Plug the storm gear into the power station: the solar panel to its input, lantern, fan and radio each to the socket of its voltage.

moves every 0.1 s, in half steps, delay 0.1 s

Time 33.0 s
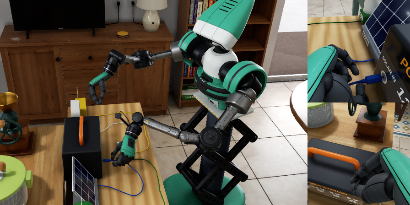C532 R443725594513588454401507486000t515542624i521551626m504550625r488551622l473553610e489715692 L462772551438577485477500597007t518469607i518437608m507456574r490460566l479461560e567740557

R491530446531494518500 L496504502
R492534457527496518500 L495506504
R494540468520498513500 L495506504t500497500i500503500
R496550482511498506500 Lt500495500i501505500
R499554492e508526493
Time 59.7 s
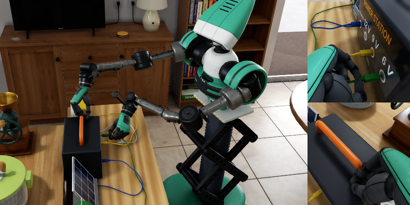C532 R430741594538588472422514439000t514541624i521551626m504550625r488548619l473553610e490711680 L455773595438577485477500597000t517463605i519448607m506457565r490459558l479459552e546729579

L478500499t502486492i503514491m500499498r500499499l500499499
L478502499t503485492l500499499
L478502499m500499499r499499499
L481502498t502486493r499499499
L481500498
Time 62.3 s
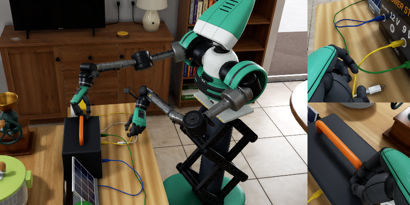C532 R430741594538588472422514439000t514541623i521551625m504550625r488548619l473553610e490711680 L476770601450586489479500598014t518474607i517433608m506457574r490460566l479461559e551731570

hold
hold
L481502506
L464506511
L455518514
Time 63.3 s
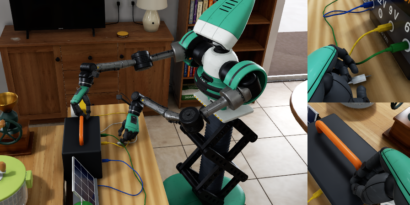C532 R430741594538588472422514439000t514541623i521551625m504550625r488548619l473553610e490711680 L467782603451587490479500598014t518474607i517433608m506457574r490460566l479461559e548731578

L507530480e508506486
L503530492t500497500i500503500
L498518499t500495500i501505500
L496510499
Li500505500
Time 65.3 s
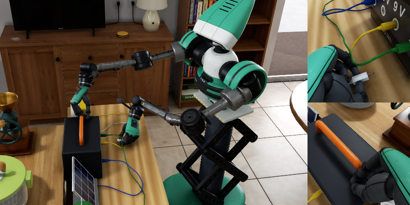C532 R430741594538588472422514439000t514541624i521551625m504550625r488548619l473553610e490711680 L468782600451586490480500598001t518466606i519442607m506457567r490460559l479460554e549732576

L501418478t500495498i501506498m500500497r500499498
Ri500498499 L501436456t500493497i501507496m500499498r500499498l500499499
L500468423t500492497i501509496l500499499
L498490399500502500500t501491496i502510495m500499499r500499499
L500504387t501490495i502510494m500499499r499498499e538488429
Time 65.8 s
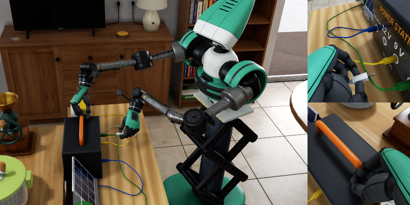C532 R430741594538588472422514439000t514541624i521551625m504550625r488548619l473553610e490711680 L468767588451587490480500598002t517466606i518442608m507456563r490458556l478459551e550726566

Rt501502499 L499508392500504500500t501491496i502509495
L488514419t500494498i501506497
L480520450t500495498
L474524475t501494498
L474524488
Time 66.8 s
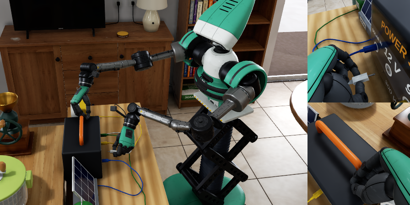C532 R430741594538588472422514439000t514541624i521550625m504550625r488548619l473553610e490711680 L463773567450586491482500598003t518466606i518443608m506455563r489457556l478458551e556725556

L481498498500498493500
L476496499502498491500
L477496498500498493500
L481498498501498496500
L484500498
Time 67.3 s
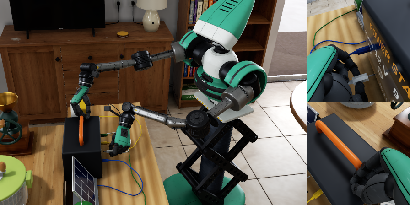C532 R430741594538588472422514439000t514541624i521550625m504550625r488548619l473553610e490711680 L458773566455589490480501598003t517466607i518443608m506455563r489457556l478458551e552724561

L487500498
L488500499
L493498500
L496496499
hold
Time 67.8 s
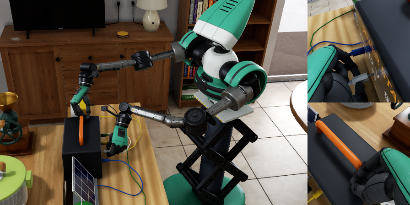C532 R430741594538588472422514439000t514541624i521550625m504550625r488548619l473553610e490711680 L456772566456589491480500598003t517466607i518443608m506455563r489457556l478458551e550723563

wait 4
L497500500
hold
hold
L497500500
hold
Lt501493497
L493500500t501491496i501508496
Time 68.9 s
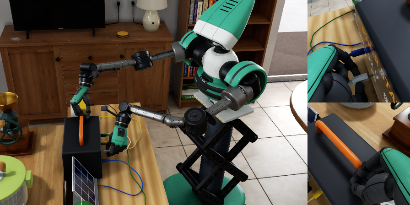C532 R430741594538588472422514439000t514541624i521551625m504550625r488548619l473553610e490711680 L456772566456589491480500598003t517466607i518443608m506455563r489457556l478458551e550723563

L490500500t501493497i501507497
Lt500498499i500502499
Lt500501500i500499500
Lt500502500
Lt500503500i500499499
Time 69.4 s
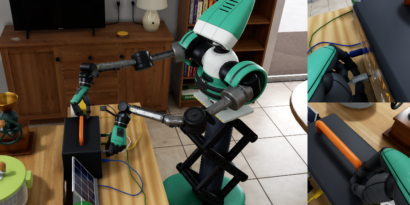C532 R430741594538588472422514439000t514541624i521551625m504550625r488548619l473553610e490711680 L455772565456589491480500598004t517467607i518441609m506455563r489457556l478458551e549723564

Lt501503500i500498499
Lt500503500i499497500
Lt500501500m500500501
Lt500499500i500498500m500501505r500501502l500501501
Lm500501506r500502506l501502505
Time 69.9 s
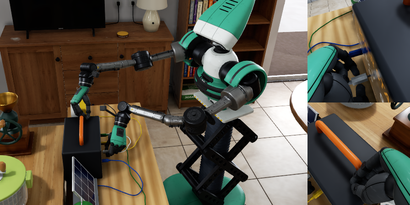C532 R430741594538588472422514439000t514541624i521551625m504550625r488548619l473553610e490711680 L454772566456589491480500598009t517471607i518438608m506455563r489457556l478458551e549723564

L501502498499500502500m500500506r500502504l500501504
L510502500498498513500m500500506r500501506l500500504e514504481
L520504500495496524500m500501505r500501505l501501504e527512468
Ri500499500 L526506502493496530500m500501504r500501505e534518465
L526508502494498528500r500500502l501501503
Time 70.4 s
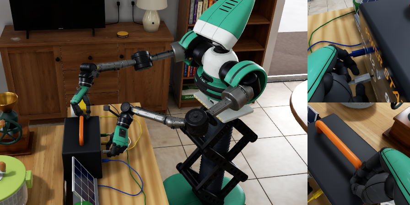C532 R430741594538588472422514439000t514541624i521550625m504550625r488548619l473553610e490711680 L456772565448585488478500598008t517469607i518437608m506456572r490459563l478460557e552723561

L514504501496498519500r500500501
L504504501500500507500
hold
Ri499498499 Lt500497500i500503500
Lt500495500i500505500
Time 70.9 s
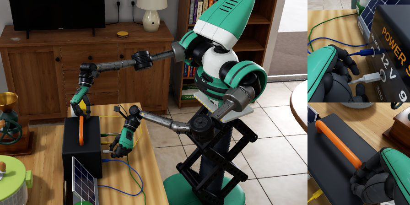C532 R430741594538588472422514439000t514541623i522551626m504550625r488547619l473553610e490711680 L459773566437577486478500597008t517469607i518437608m507457574r490460566l479461560e556727557

Li500505500
Li501505500
Li501505500
Lt501498500i501505500
Lt500498500i500505500
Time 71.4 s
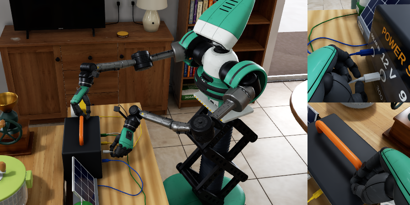C532 R430741594538588472422514439000t514541623i521551625m504550625r488548619l473553610e490711680 L459773566437577486477500597000t517465607i519444608m507457574r490460566l479461560e556727557

Lt500502499i500503499
Lt501495497i501506496m500500499r500500499l500500499
Lt502488493i503511492m500500497r500500497l501500497
Lt502483491i503514490
L497500500t502485492m500500497r500500497l501499497
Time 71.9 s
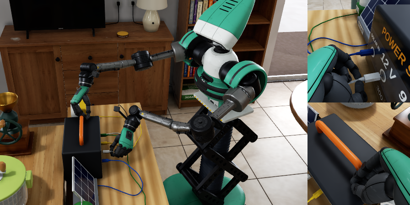C532 R430741594538588472422514439000t514541623i521551625m504550625r488548619l473553610e490711680 L459773566437577486477500597000t518463605i519448607m507457572r490460564l479461558e556727557

Lm500500497r500500497l501499497
Lm500500497
L496500499m500500497r500500497l500500498
L493500500i503514491m500500497l500500498
L487500500m500500497r500499497l500500498
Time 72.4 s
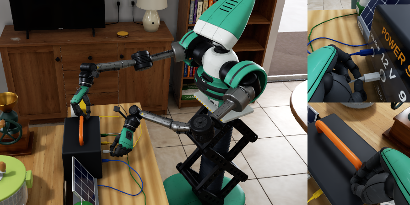C532 R430741594538588472422514439000t514541623i521551625m504550625r488548619l473553610e490711680 L459773565437577486477500597000t518462605i519448607m507457568r490460560l479460554e556727557

L483500500
L480500500m500500497r500499498l500499499
L478500499
L478500499
L478500499500500500500m500498499r500499499l500499499
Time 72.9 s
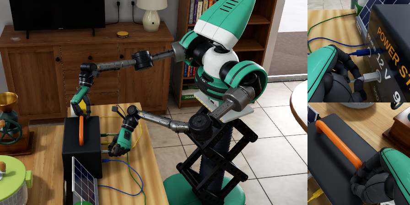C532 R430741594538588472422514439000t514541623i521551625m504550625r488549620l473553610e490711680 L457773565438577485477500597000t517462604i519448607m507457563r490459557l478459552e555726559

hold
L486500499
L493498500r499499499
hold
hold
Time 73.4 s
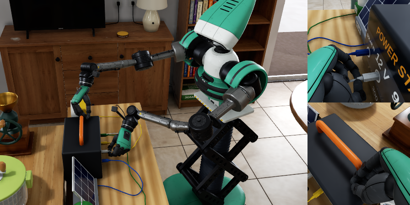C532 R430741594538588472422514439000t514541623i521551625m504550625r488549620l473553610e490711680 L457773565437576485477500597000t517462604i519448606m507455563r490458556l478458551e555727559

hold
L494500501
R500512503 L499500502i503513492
R499500504 Lt502492496i502508495m500500502r500500502l500501501
R501482506 L499500502t501501500i499496500m500502506r500501503l500501503
R503456510 L502500501t501508503i499489501m500503508r501502508l501503506
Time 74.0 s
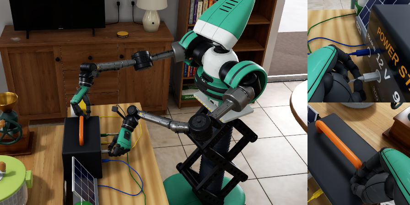C532 R430740594538588473422515439000t514541623i521551625m504550625r488549621l473553610e490710680 L457773565437577485477500597000t517462605i519448606m507455564r489458557l478459552e555727558

R510432513 L504498501t501509504i499488501m499501508r500501505l501502507
R524422521 L514488501t500508502i499491501
R541422528e493500540 L525474504t500502499i499497500m499499505r500500502
R556426542t501497500i500504501m500506501r500506501l499506500 L540458513499502502500t499505500i499495500r500500502e517488470
R564434551t500486501i501516501m500514501r500516501l499515501 L554446525t499510500i499490500m500500501r500500502e521486466
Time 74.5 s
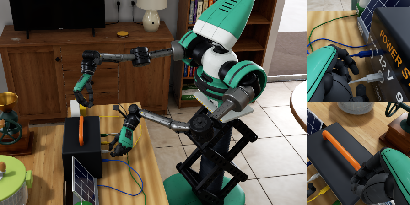C532 R436723599538588472422515440000t514541623i521551625m504550625r487551621l472553610e488709689 L461769566437577485477500597010t518471607i518435608m506457574r490459564l478461559e558726555

R568444556t501479501i501519501m500517500r500520501l499518500 L564444545499506504500r500500502e523490470
R565452554t500482501i500518499m500518500r500513499l500513500 L569446562500508507500t499506499i499495500e520496477
R552462541t500490500m500512500r500510499l501509499 L568448566498508509500r500501501e515496484
R536474529l501506499 L562452561498508509500e507498490
R518488513 L547464548500506507500e502498497
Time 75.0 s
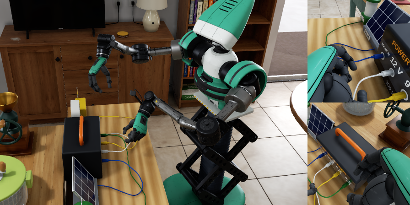C532 R451711611538588472422515440037t515520625i521573625m504572625r487571622l472573610e488710701 L475756578433573488482500598025t516481606i516426608m506457574r490459566l478461559e562724549

R506498505l500502500 L532476531499504504500
L515488516
hold
hold
hold
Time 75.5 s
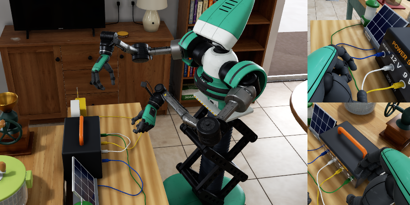C532 R453710612539588473422516439040t515519624i521574625m504574625r487575622l472577609e488710703 L482750585430571490486500599025t516481606i516426608m506457574r490460566l478461559e562724549

hold
hold
L502498501
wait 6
L503500500
hold
hold
hold
hold
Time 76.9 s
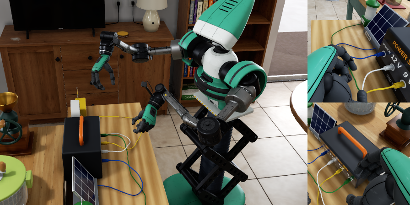C532 R453710612539588473422516439040t515519624i521574625m504574625r487575622l472577609e488710703 L483750585430571490486500599025t516481606i516426608m506457574r490460566l478461559e562724549

hold
hold
hold
hold
hold
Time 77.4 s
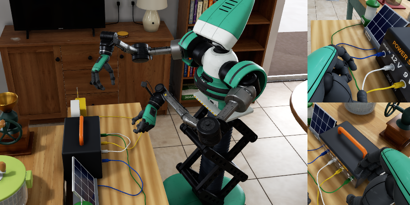C532 R453710612539588473422516439040t515519624i521574625m504574625r487575622l472577609e488710703 L483750585430571490486500599025t516481606i516426608m506457574r490460566l478461559e562724549

done
